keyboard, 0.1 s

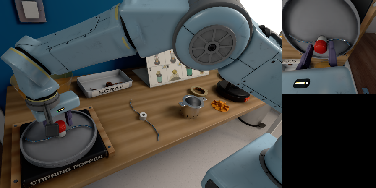R -197 360 319, 0 100 1, -71 1 -71, 42. Camera 440, 6 57 82, 99 -11 0

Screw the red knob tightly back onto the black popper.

> d4 f1 s2 q13
